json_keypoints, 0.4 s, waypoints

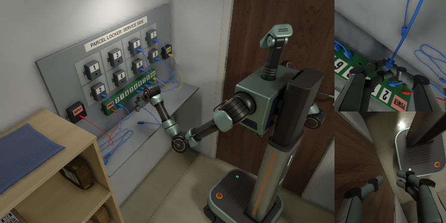R 100 -257 664, -25 -4 -97, 14 99 -8, 27, tips 0 -23 145, 12 22 147, -12 21 146. L 650 381 980, 66 5 -75, -52 75 -41, 0, tips 0 9 144, 12 -15 146, -12 1 141. Base. Camera -345 1012 1849, 59 -52 -62, -69 -72 -5
{"right": {"points": [130.2, -252.2, 780.3, 96.7, -280.2, 666.0, 103.5, -233.9, 662.4], "thumb": [0.0, -22.5, 145.4], "index": [11.5, 22.1, 146.6], "middle": [-11.5, 21.0, 146.3]}, "left": {"points": [570.1, 375.2, 1069.6, 644.4, 388.1, 975.7, 654.7, 373.1, 983.9], "thumb": [0.0, 9.1, 143.6], "index": [11.5, -15.4, 146.4], "middle": [-11.5, 0.7, 141.2]}, "base": [0.0, 0.0, 0.000]}

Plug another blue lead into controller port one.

{"right": {"points": [130.2, -252.4, 780.2, 96.9, -280.3, 665.9, 103.6, -234.3, 662.3], "thumb": [0.0, -22.6, 145.4], "index": [11.5, 22.4, 146.9], "middle": [-11.5, 20.7, 146.2]}, "left": {"points": [607.2, 406.2, 1079.5, 679.0, 409.8, 982.9, 686.2, 392.4, 989.7], "thumb": [0.0, -2.3, 139.1], "index": [11.5, 4.8, 138.7], "middle": [-11.5, 0.1, 141.3]}, "base": [-0.1, 0.0, 0.000]}
